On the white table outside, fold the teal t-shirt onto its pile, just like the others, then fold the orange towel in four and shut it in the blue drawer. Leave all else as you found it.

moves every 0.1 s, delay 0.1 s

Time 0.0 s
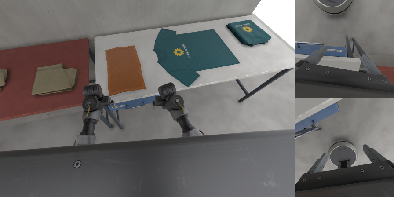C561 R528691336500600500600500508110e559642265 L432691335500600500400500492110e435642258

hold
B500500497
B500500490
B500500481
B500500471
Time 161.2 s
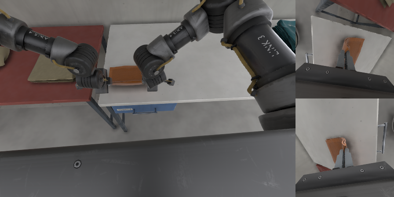C561 R506638353497585552504552415004e549540340 L449638350497585552495448585004e403540325

R502526481503501500500 L501526481503500500500e503537502
R501525483503501500500 L500525483503499500500e506534502
R500523485503500500500 L500523485503500500500e510527502
R500519489 L501520488
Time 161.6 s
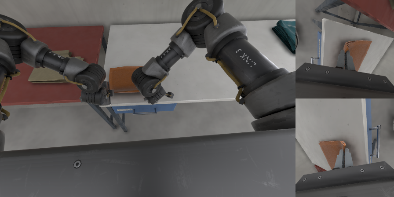C561 R507651344497583556504556417004e541551338 L449651341497583556495444583004e405555326

R502516491502500500500 L501516491502500501500
R501512493502500500500 L500512493
R500509495 L500509495
R500505497 L499505497
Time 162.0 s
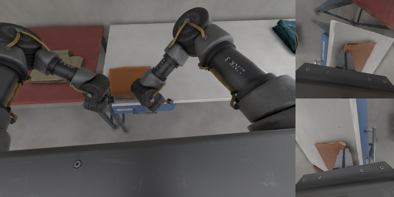C561 R507657341497582557504557418004e536558336 L449656337496582557496443582004e409562327

L500502499501500500500
R501500500
hold
hold
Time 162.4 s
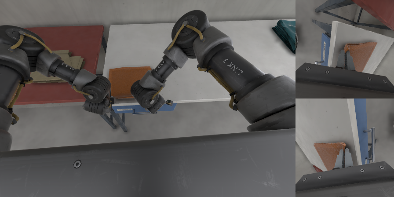C561 R507657340497582557504558418004e536559336 L449657337497582558496442582004e409564326

R500498499500500500518 L499498499500500499518
R500496498 L499496499499500499500
L499497499
R500498499
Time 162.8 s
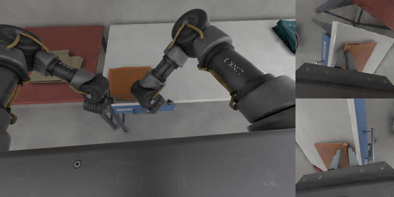C561 R507657340497582557504557418022e536559336 L449656337497582557495443582016e408563326

hold
L500499499
R500497497 L500497496
R500495493500500499503 L500495493
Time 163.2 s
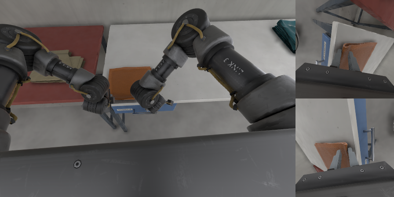C561 R507656340497582557504557418022e536558336 L449656336497582557495443582022e408563326

R500493491e488494496 L501494491500500500503e518492506
R500493491500500500504e486490495 L501493491500500500504e524489507
R501494491e485488494 L501493492e527488507
R502493492500500500504e486489495 L500493492500500500504e523488506
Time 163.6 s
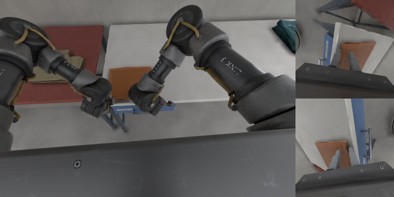C561 R507653336497582557504557418026e531555335 L449653333498582557495443582026e414560329

R502487494497500499500e499483500 L499487495497500501500e504483503
R502481496493500499504 L498481497493500500504e484475498
R502477498492500500500 L497477498492499500500e474470495
R503477499492500500500 L498478498492500500500e476473493
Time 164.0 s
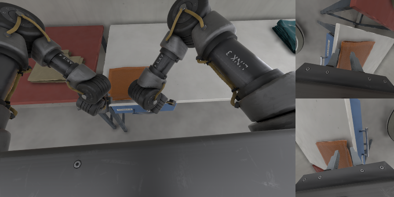C561 R508646334498585552505552415034e531547335 L449646331497585552495448585034e417551330

R506481501493500500500 L500484502495502500500e479482494
R511489501494500500500 L501495504497504501500
R513491502495500500500 L502498508498506502500
R512490503495500500500 L504497512498508502503
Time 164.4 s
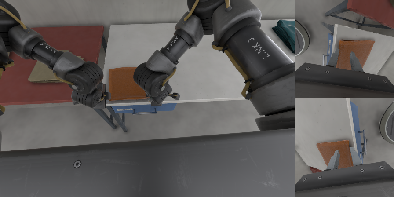C561 R511640334497590544504544411034e542540338 L449642332498589546499454589034e408545327

R513491502495500499500 L504497514498510503500
R513491502495500499500 L504496516498512503504
R513491502495500500500 L505496519497514504500
R512492502495500500500 L506496521497515505500
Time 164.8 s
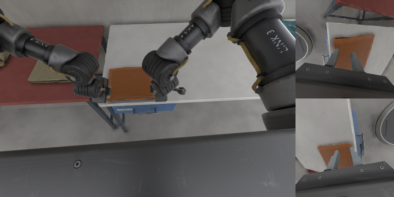C561 R516637335498592539505539408034e552536340 L450641337500590544512456589038e402544325

R507495501 L507496521497516505500
L507496521497516505504
R500499500 L506497522497516504500
L506497521497515504500e503494501
